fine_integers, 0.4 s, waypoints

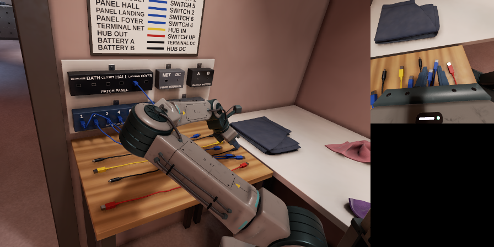R 110 -503 73, -58 -35 -73, -50 86 -1, 24. Base. Camera 301 334 555, 2 -89 -45, -99 -8 11
11048,-50344,7316,6252,-23299,2591,2375,0,0,0

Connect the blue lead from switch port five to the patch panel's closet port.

7472,-50928,2350,3468,-23335,1593,2375,-4,-2,2
